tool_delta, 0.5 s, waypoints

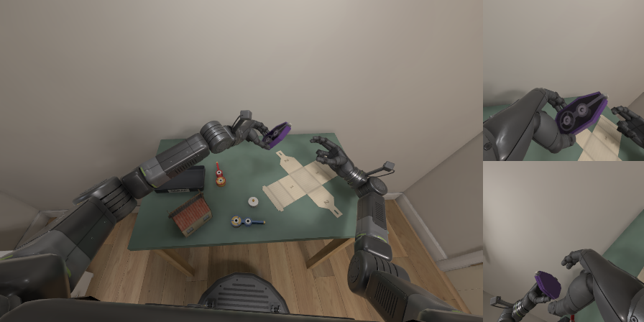R 263 478 445, -95 -31 6, 7 0 100, 77, tips 15 1 125, 24 93 125, 7 93 125, -10 40 66, -21 39 60. L 88 474 490, 77 63 1, 0 1 -100, 51, tips 15 -14 124, 24 -80 125, 6 -80 125, -10 -42 56, -22 -42 51. Base. Head 3 50. Camera 1452, 0 77 63, 100 0 0

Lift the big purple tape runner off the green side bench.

R500500505499499500499t500500500m500500500r500500501l500500500 L577537570497533501485t505448480i498527494m499528491r500500500l501501501 B500500500
